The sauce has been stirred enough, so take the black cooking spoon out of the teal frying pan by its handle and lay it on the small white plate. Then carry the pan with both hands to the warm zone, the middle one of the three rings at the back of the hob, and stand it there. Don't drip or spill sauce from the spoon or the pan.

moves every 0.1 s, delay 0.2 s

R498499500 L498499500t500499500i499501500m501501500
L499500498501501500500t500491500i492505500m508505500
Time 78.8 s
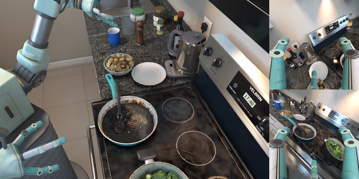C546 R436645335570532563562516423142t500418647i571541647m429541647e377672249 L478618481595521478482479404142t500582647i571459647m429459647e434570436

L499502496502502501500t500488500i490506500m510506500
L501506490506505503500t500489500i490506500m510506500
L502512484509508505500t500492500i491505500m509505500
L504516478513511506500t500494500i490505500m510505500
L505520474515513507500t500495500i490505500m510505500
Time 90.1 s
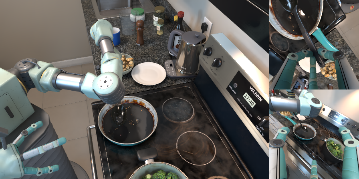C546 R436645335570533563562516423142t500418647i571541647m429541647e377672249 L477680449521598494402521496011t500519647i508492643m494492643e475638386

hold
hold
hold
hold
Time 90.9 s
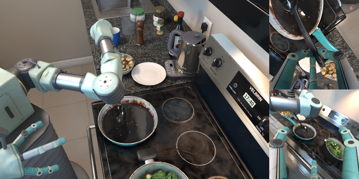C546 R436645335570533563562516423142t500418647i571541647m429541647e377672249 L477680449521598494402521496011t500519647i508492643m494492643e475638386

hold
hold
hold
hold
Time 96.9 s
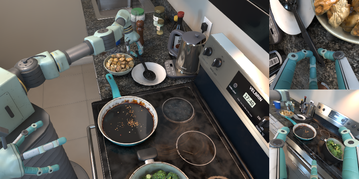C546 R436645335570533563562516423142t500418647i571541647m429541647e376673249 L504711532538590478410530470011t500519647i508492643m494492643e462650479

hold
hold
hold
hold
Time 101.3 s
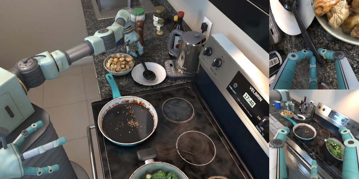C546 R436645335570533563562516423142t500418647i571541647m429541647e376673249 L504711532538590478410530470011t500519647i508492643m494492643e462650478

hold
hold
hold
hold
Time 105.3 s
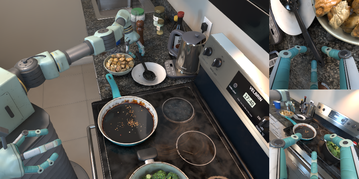C546 R436645335570533563562516423065t500456647i534520647m466520647e377673249 L504711532538590477410530470048t500532646i528484646m473484646e462649478

Rt500505499i494497498m506497498
Rt500503500i504502500m496502500e498495498
Re490485491
Ri504502501m496502501e483475485
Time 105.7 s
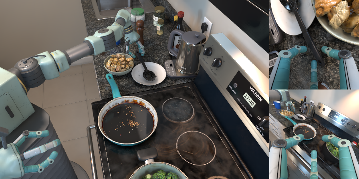C546 R436645335570533563562516423054t500461646i529517646m471517646e376672249 L504711532538590477410530470048t500532646i528484646m473484646e462649478

Re478465483
Re478465484
Re478463486
Re480464489
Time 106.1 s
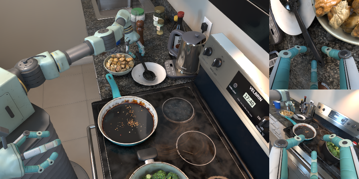C546 R437645335570533563562516423059t500462646i533519646m467519646e369662243 L504711532538590477410530470048t500532646i528484646m473484646e462650478

Re481463491
Re482462494
Re484464496
Re485464498
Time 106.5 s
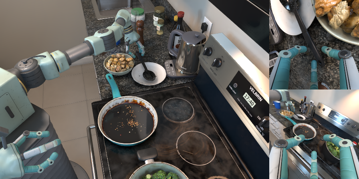C546 R437645335570533563562516423060t500462646i533519647m467519647e362649240 L504711532538590477410530470048t500532646i528484646m473484646e462649478

Re485463499
Re487465501
Re488465503
Re489466504
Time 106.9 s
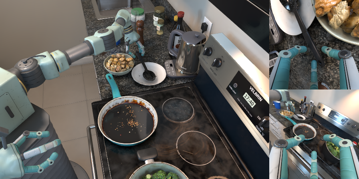C546 R436645335570532563562516423060t500462646i533519647m467519647e357637239 L504711532538590477410530470048t500532646i528484646m473484646e462649478

Re490465506
R500499499500500501500e494472506
R504499498501500503500e499479506
R510499497503499506500
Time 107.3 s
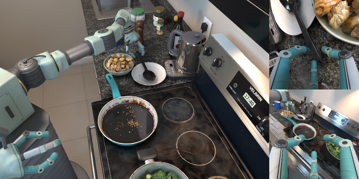C546 R437645335570532563562516423060t500462646i533519647m467519647e353625241 L504711532538590477410530470048t500532646i528484646m473484646e462650478

R517500495505499509500 L499497500
R522500493507499511500e510477510 L499495499
R528502492509499513500e518492507 L498490499
R532505492512500515500e527513503 L497482498500499500500
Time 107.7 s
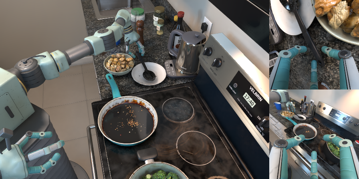C546 R441645334567535565561524424060t500462646i533519647m467519647e354619243 L504711532538590477410530470048t500532646i528484646m473484646e462649478

R532512496515500516500 L497468496498498499500
R529518502517501516500 L497454492497496499500
R524526510517503515500 L497445482494494498500
R519531517516505515500 L497444473492491498500
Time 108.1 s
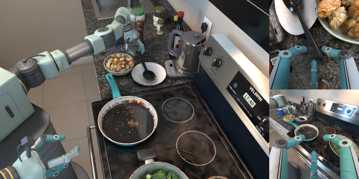C546 R452648332560537571555545430060t500462646i533519647m467519647e364626244 L504704531538590477410530468048t500532646i528484646m473484646e463644477

R513533524514507514500 L499456461490489498500
R507531529513508513500 L500470454489487498500
R500527534512509512500e535431546 L502484447488487497500
R496525535511511512500e538429557 L503493443487486497500
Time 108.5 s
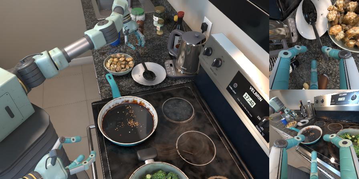C546 R458657336558534574543564437060t500462646i533519647m467519647e372629246 L504688523542587474414529458048t500532646i528484646m473484646e467633470

R495524535510514512500e541448559 L503499438486486497500
R493526538509517512500e544468559 L503501434486485497500
R490527541509518512500e547484558 L503502431485484497500
R487529544509518512500e550497559 L504502430485484497500
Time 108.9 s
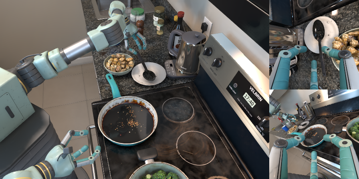C546 R459668351563532571523579444060t500462646i533519647m467519647e388605267 L505685502551580469425524438048t500532646i528484646m473484646e474624448

R488529545509518512500 L504502430485484497500
R489530546508518512500 L504502431485484497500
R492529546508518513500 L503503431485484497500e501489444
R493527543508517513500 L503504431485484497500
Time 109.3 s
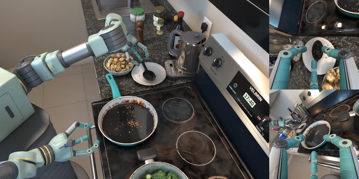C546 R456678366572535560500587451060t500462646i533519647m467519647e405606287 L507686477561572467440514421048t500532646i528484646m473484646e477618429

R494525541508517513500 L502506434486485497500
R493523538508517513500e528537540 L502509440488487497500
R492521536507517513500e524539536 L501513448490489498500
R491518531507516513500e519540529 L501516455491490498500
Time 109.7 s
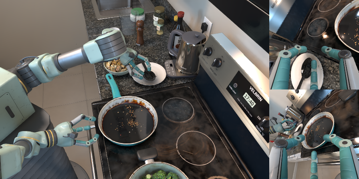C546 R454688380577541549477589462060t500462646i533519647m467519647e418616305 L509688454570564468457501410048t500532646i528484646m473484646e475614411

R491515525505514511500e515535523 L500517462492492499500
R492510518504510508500e511529513 L499515471494494499500
R494506511502506505500e506521509 L498511480496496499500
R496502505501503503500e503511502 L498506489
